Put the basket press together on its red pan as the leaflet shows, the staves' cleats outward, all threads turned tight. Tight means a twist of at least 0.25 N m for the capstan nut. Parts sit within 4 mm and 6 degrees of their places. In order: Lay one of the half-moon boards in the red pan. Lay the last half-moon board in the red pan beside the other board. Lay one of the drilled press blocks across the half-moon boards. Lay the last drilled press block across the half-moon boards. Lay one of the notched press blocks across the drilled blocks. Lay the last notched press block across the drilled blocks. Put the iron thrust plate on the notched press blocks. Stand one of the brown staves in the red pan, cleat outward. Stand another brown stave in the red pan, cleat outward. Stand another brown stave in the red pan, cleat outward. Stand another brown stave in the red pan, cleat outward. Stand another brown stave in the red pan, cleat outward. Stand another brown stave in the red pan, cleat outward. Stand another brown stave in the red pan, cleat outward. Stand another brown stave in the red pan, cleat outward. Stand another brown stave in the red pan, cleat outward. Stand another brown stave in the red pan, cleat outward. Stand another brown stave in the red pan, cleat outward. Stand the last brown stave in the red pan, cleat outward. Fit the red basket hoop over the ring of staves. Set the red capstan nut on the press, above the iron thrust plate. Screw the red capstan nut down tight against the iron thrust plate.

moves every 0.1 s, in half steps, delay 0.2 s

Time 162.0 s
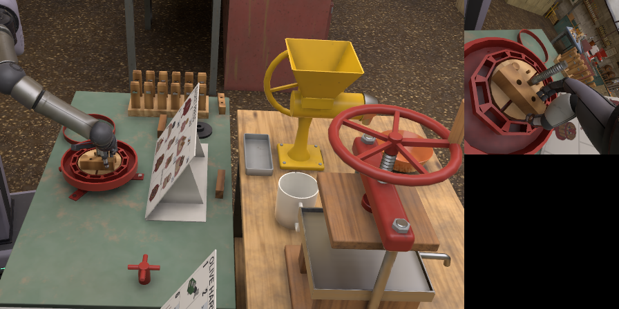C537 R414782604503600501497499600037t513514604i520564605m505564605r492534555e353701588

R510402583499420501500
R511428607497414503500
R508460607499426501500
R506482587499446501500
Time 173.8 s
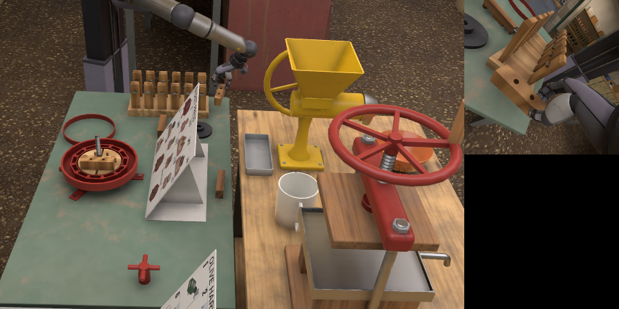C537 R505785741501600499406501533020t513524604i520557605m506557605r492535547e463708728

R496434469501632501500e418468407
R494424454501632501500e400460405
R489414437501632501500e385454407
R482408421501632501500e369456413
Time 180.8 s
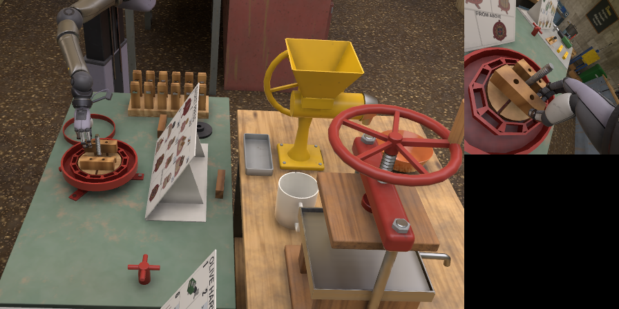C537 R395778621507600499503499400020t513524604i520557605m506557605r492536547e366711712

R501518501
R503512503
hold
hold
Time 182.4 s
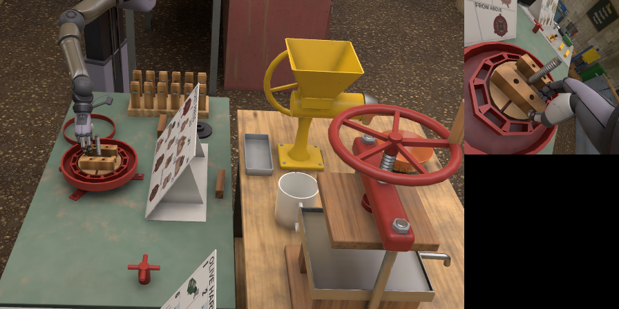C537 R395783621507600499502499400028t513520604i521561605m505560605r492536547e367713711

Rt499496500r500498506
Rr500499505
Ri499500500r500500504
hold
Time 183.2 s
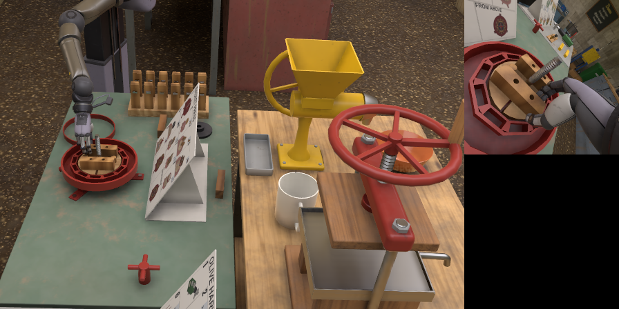C537 R395782621507600499501499400037t513514604i520564605m505564605r492534555e367712711

R519362542501508499500t500499500i500501500m500501500e452468530
R534364572504514499500e446470541
R542376597507520499500t500498500i500503500m500503500
R551388616510526496500t500498500i500502500
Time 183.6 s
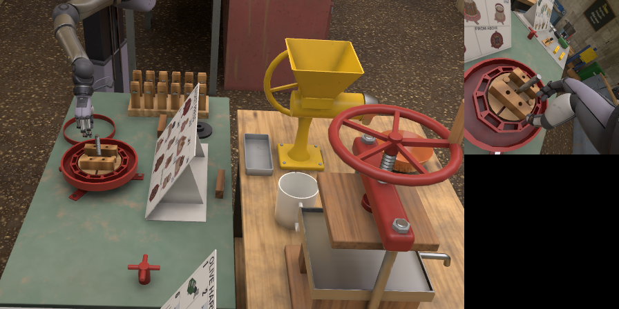C537 R397762626508600500498500400038t512514604i520565605m505565605r492534555e359707716

R555398623512532495500t500497500i500502500
R560402624516546491500t500498500
R562404625519558488500
R571410622522566485500
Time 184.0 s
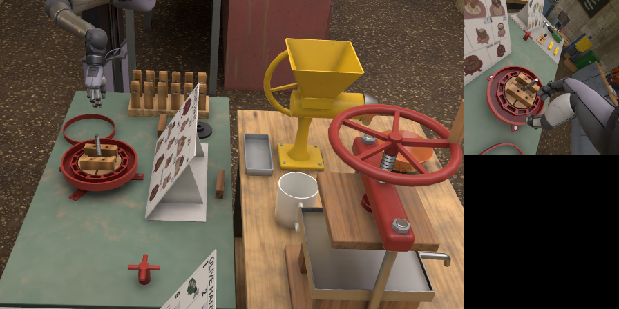C537 R406744645511599503480506402043t512511604i520567605m505567605r492534555e353703722

R577420617522568483500
R571436598518558484500e530486467
R557452578513544488500e524474473
R536472548509528492500
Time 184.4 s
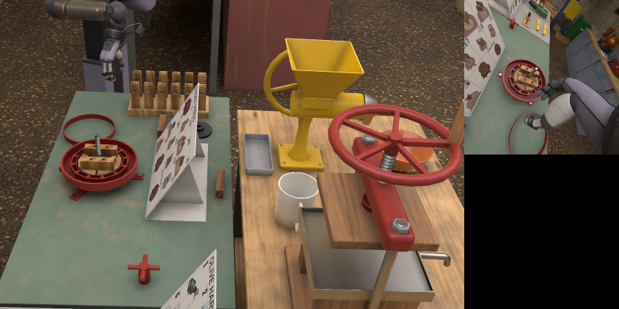C537 R418730663523597508448519417043t512511604i520567605m505567605r492534555e356701718

hold
hold
hold
hold
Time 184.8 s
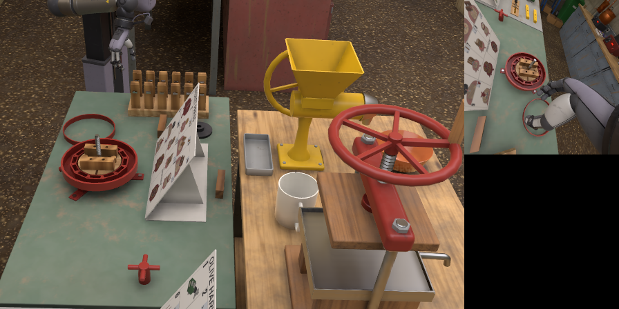C537 R422727669527596508439524424043t512511604i520567605m505567605r492534555e358698716

hold
B504502499
B512506498
B522511496
B531515494
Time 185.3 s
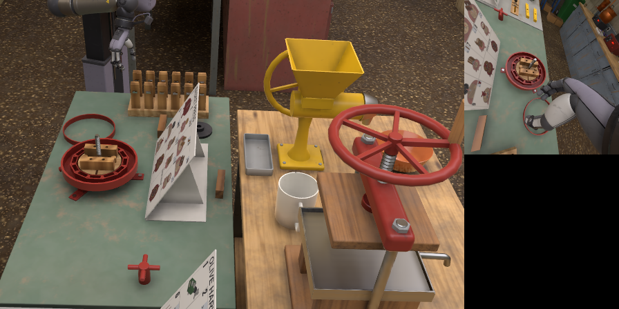C537 R422727669528596508439524425043t512511604i520567605m505567605r492534555e360698717

B539518492
B546522491
B552525490
B556527489
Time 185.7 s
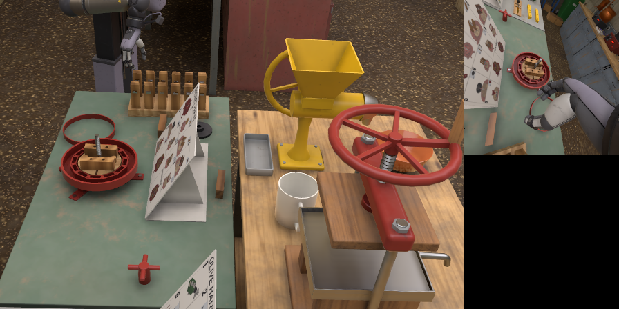C537 R435727672528596508438524426043t512511604i520567605m505567605r492534555e375698721

B560529488
B563530487
B564530487
B563530487
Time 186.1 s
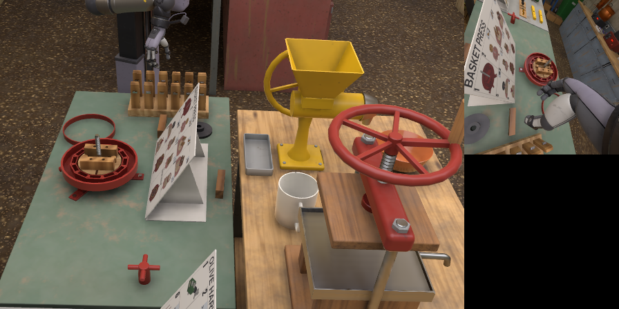C537 R457727676528596507435524428043t512511604i520567605m505567605r492534555e399698727

B562530488
B559528489
B554526489
B549523490
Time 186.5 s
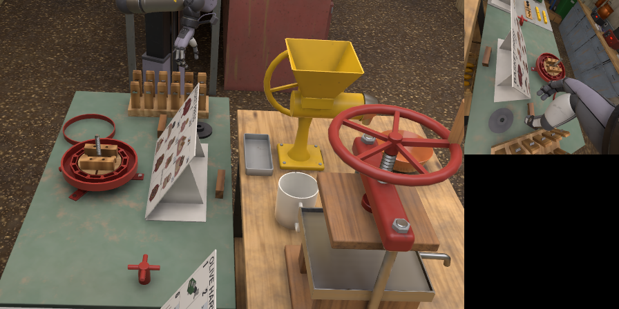C537 R481727680528596506433524430043t512511604i520567605m505567605r492534555e425698733

B543521491
B535517493
B526513495
B518508497
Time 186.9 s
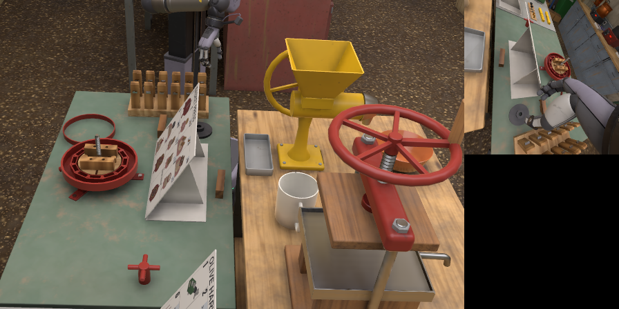C537 R499727682528596505431524432043t512511604i520567605m505567605r492534555e443698737

B509504498
R497498503 B506501496
B511501489
B522501478
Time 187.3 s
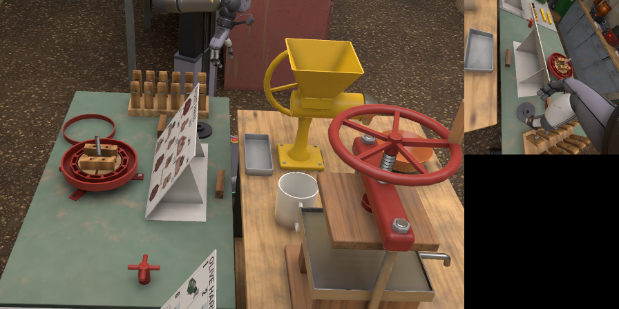C537 R505727682528596505430524433043t512511604i520567605m505567605r492534555e448698737

B533502467
B543502457
B551501449
B558501442
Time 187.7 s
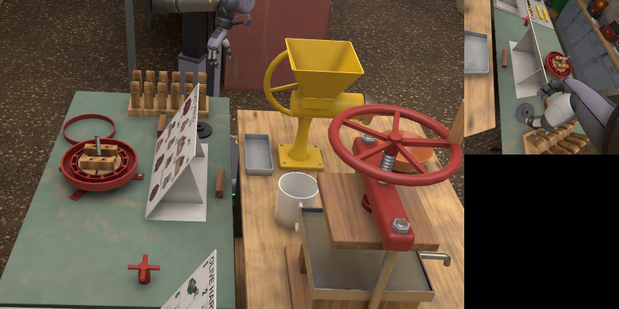C537 R504727679529596503425524438043t512511604i520567605m505567605r492534555e452698738

B563501436
B567501432
B569500431
B569500431
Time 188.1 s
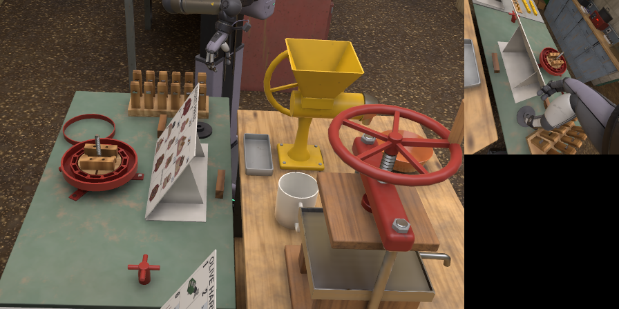C537 R502727671529596498416524452043t512511604i520567605m505567605r492534555e461698738

B567501432
B564501435
B559501440
B553501447
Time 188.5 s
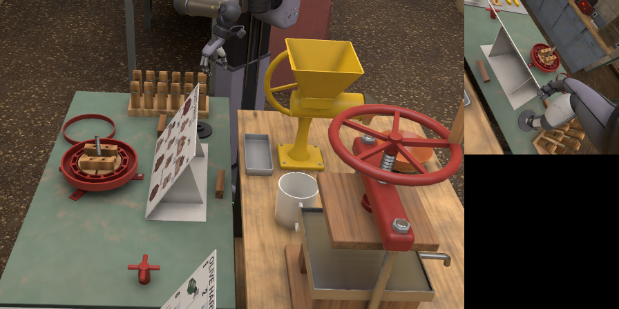C537 R497727663528596492408524470043t512511604i520567605m505567605r492534555e471698737

B545501455
B536501464
B525501474
B515501485
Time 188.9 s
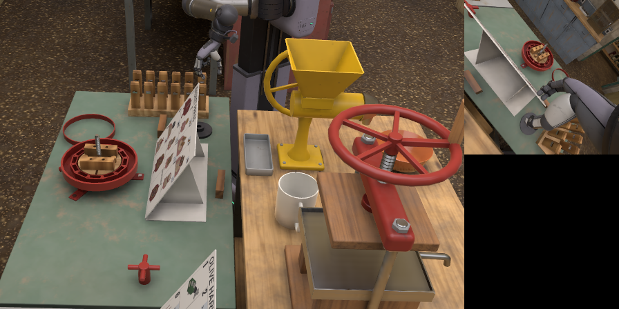C537 R493727657526596488404524484043t512511604i520567605m505567605r492534555e477698734

hold
hold
hold
hold
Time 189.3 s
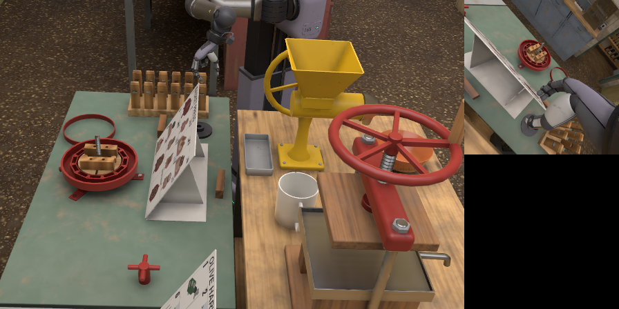C537 R492727655525596487404524488043t512511604i520567605m505567605r492534555e478698734

hold
R533516480499504499500
R561536463496508496500
R586556446495510494500
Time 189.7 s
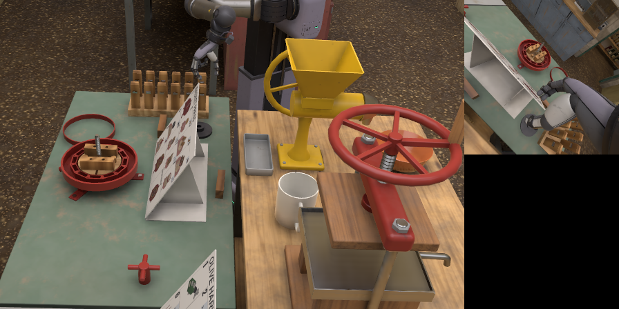C537 R492727656526596487404524488043t512511604i520567605m505567605r492534555e478698733

R591568436493510493500
R577584433493510493500
R554596432493510493500
R528608433493510493500
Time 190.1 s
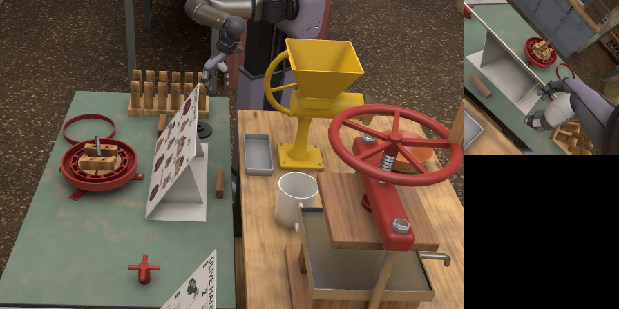C537 R504736647528594483404527492043t512511604i520567605m505567605r492534555e480698721

R509616435495510494500
R492620437495508494500
R482620438494506497500
R477620440494506497500
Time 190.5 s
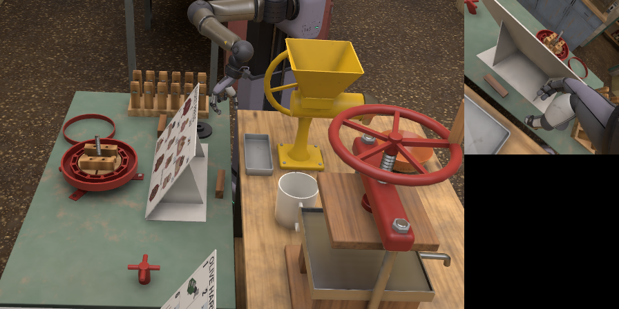C537 R509754635531593478405531497043t512511604i520567605m505567605r492534555e483698711

R476620441494506497500
R483620440494506497500
R493616439
R507606439
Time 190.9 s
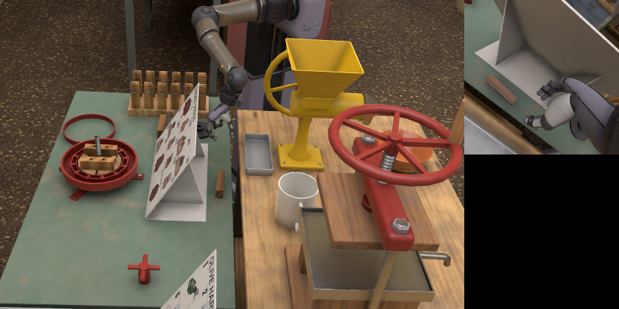C537 R506774625532591475406533499043t512511604i520567605m505567605r492534555e489700700

R518588446
R517558463
R512528481
hold
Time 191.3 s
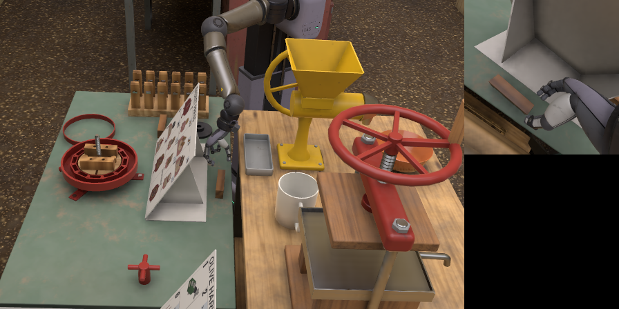C537 R507791615533591474406534500043t512511604i520567605m505567605r492534555e499704688

hold
hold
hold
hold
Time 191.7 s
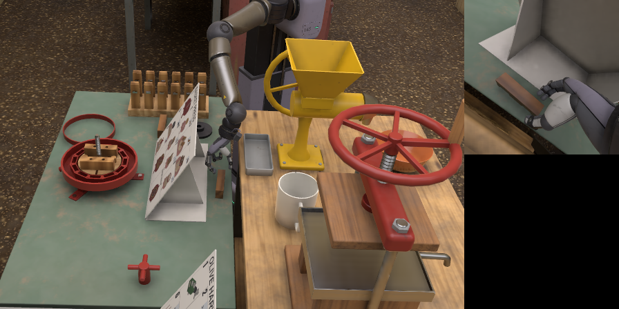C537 R508794614532591474406534500043t512511604i520567605m505567605r492534555e500704687

hold
R500498503
R497498503
hold
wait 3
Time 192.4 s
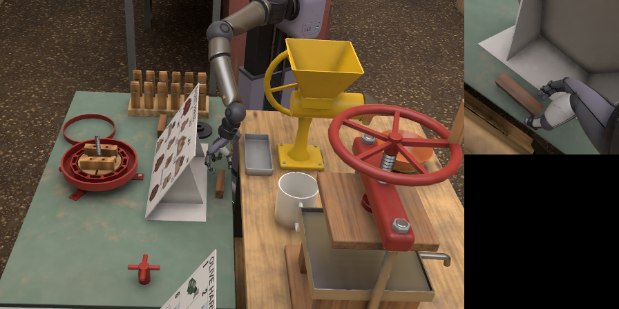C537 R507794614532591474406534500043t512511604i520567605m505567605r492534555e500704687

R501512501t500501500i500499500m500499500
R501526501i501500500m500500501
R503536503t501506500i500498500m500498500
R503536503499502499500t500501500i500500501m500499500
R501526504t501508499i499496500m500496499r500500499
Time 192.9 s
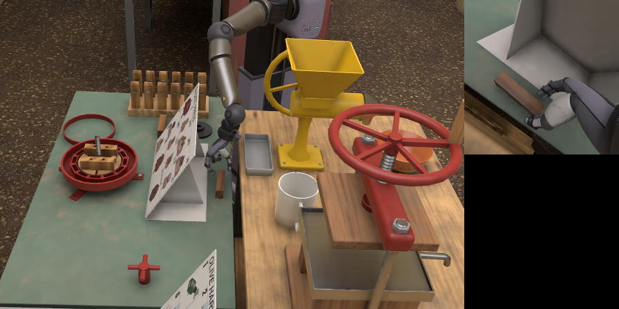C537 R507797614532591474406534500041t513513604i520567605m505567605r492534555e502705686

Rt500499500i500499500m500499500r500500501
hold
Rt499502500i500496500m500497500r500500501
Rt500504500i500495500m500495500
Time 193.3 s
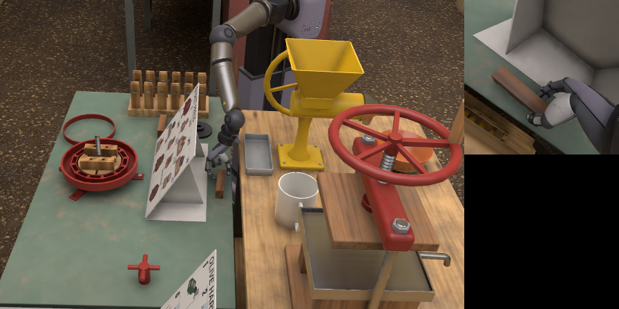C537 R507801614533590473406534501037t513515604i520565605m505565605r492534556e503707685

Ri500495500
Rt500504500i500495500m500495500
Rt500503500i500495500m500495500
Rt500503500i500495500m500495500
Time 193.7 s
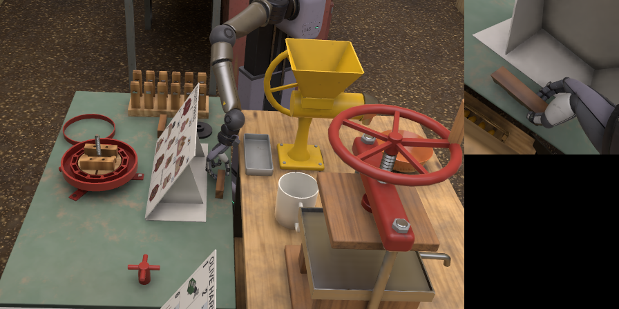C537 R507801614533590473406534501028t513519604i520559605m505560605r492534556e503707685

Ri500498499m500499499
Rt501511497i499496498m500497498r500500498
Rt502519495i499493498m500494497
Rt502519494i499492498m500492497r500500497
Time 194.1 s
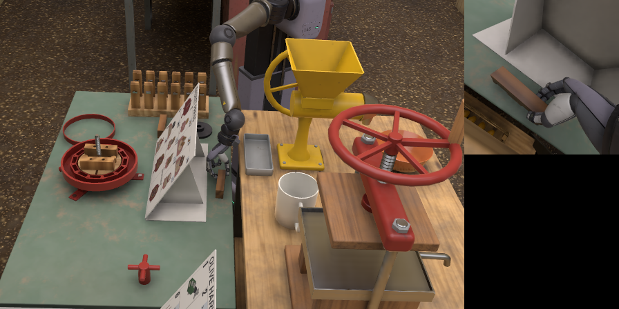C537 R507801614533590473406534501025t513520604i520557605m505557605r492534556e503707685

Rt501518495i499490498
Ri499489497m499491497r500500498
Rr500500498
Rr500500498
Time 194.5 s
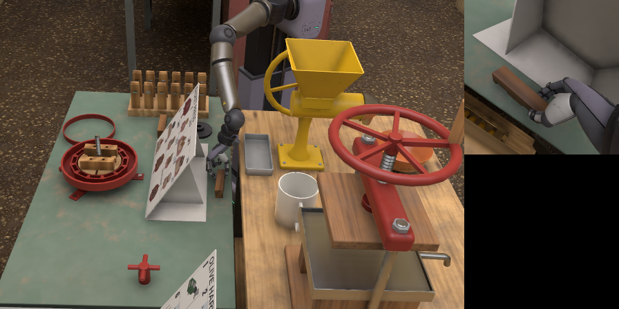C537 R507800614533590473406534501022t513522604i520557605m505557604r492534553e503706685

hold
Rr500500498
hold
R501486513
R497462535r500501498
R493430558
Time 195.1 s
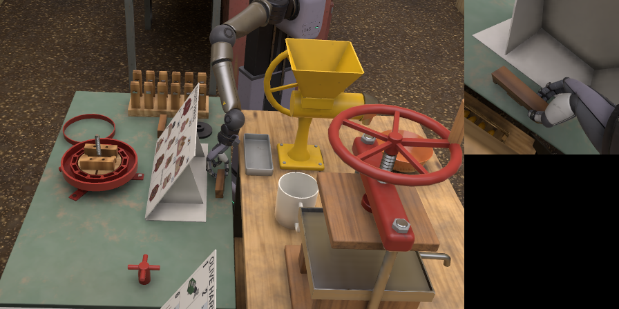C537 R507800615533590473406534501022t513522604i520556605m505557604r492534549e503706685

R495402572
R500382574
R507372567r500501499e432476595
R510366558e447480584
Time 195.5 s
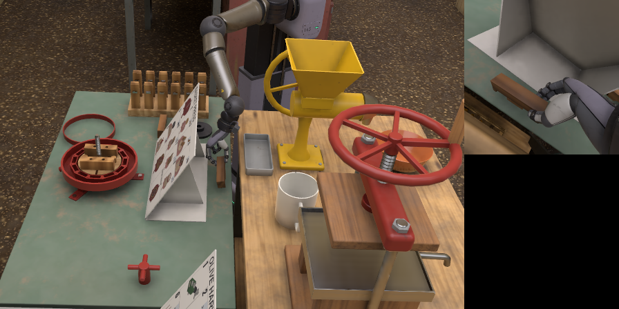C537 R506787625533591473406534501021t513522604i520556605m504557604r492535548e491701697

R515362552
R515360549
R514360544
R510358540501500501500
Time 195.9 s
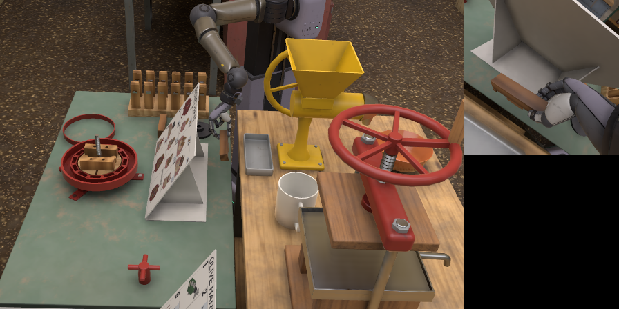C537 R508765633532590472406534501021t513522604i520556605m504557604r492536547e483698711

R501358534501502501500
R485360522501506504500
R463368507503512506500
R441380489502516509500
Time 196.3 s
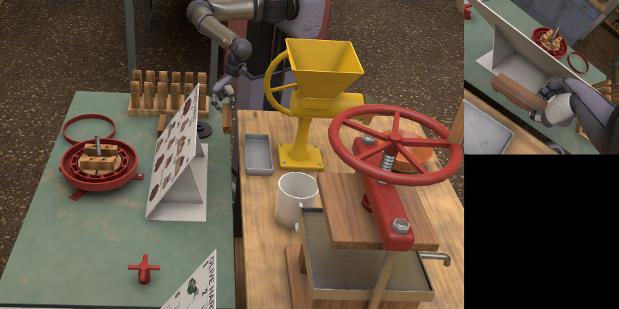C537 R508742639531591472406533502021t513522604i520556605m504557604r492536547e481698718

R422398474502520509500
R428424471502518509500
R451456479
hold
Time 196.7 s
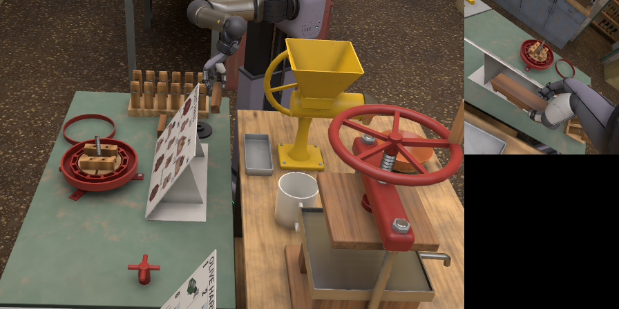C537 R496725637524592470405529512021t513522604i520556605m504557604r492536547e482697715

hold
hold
R503498500499500501500
hold
hold
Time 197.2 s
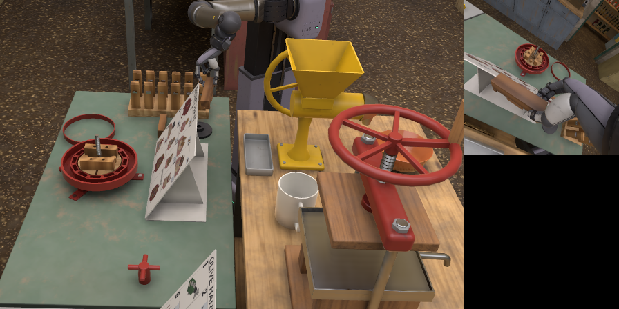C537 R493722635522593470405527514021t513522604i520556605m504557604r492536547e482697714

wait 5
R504494502490502509500t501522492i498488496m501490497
R506488503479506519500t501524491i498487496m501489496
R507486505472508526500t501525491i498486496m500488496
R508484506472508526500
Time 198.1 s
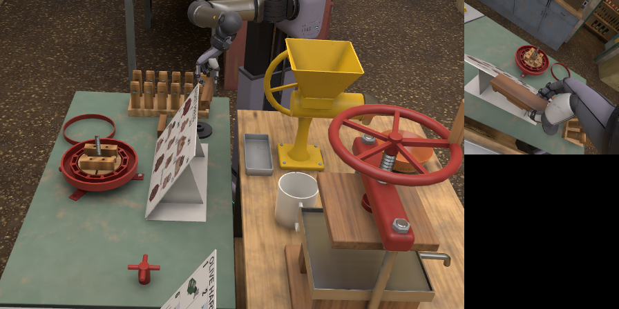C537 R493722635518592466404524514021t512523604i519556605m506557605r492536547e482697715

R507488505479504519500
R504492502488502511500
hold
Rt504525491
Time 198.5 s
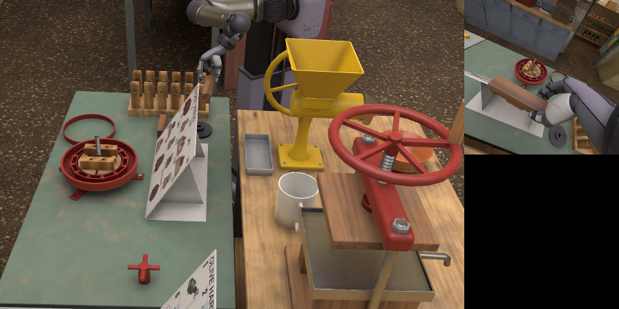C537 R494720635506588454402514515020t511523604i519555605m505557605r492536547e481697717

hold
hold
B498500502
B492499506
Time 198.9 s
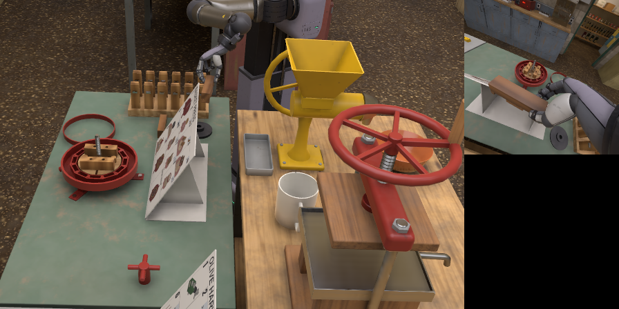C537 R494720635505588453402514515020t511523604i519555605m505557605r492536547e481697717

B483498514
R500498506 B473497521
Rt505525491 B464496528
B457494535
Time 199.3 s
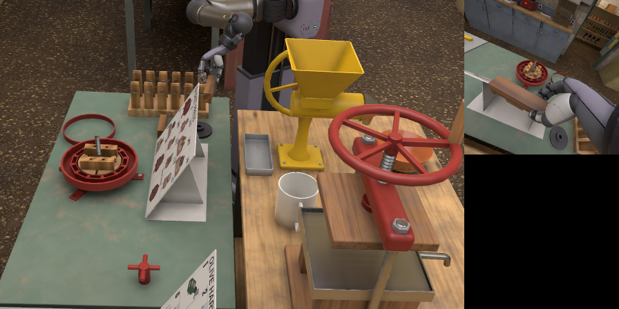C537 R495720637507588454402514511020t511523604i519555605m505557605r492536547e479697719

B450493541
B444492546
B438492550
B434491554
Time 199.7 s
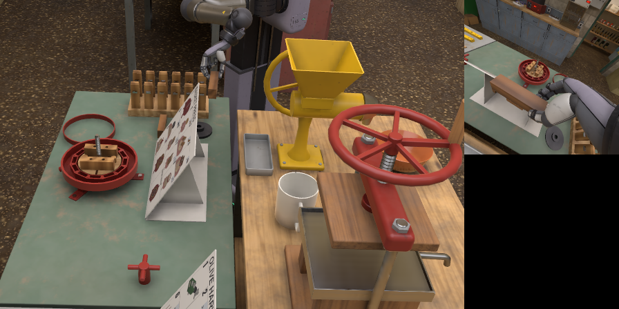C537 R498720645512588455401514500020t513523604i519556605m505556605r492536547e473697724

B431490556
B430489558
B429489558
B430489557
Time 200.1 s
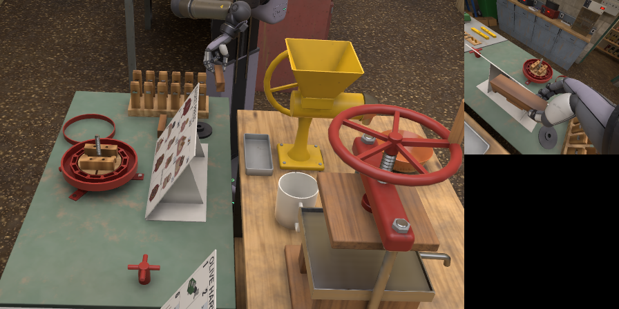C537 R500720656520588457402514484020t513523604i519556605m505556605r492536547e463697730

B431490556
B435491554
B439491550
B445492545
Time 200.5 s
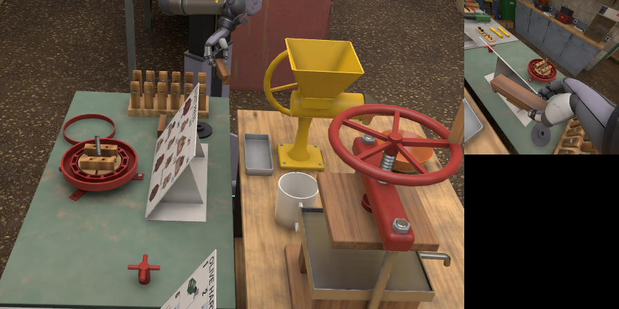C537 R500720668526588461406514468020t513523604i519556605m505556605r492536547e452697734

B451493540
B458495534
B466496528
B475497521
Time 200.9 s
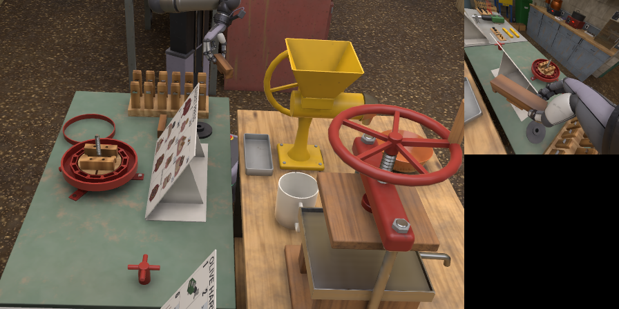C537 R499720675531588465411514457020t513523604i519556605m505556605r492536547e443697736

B484498513
B492499506
B495496500
B492488496
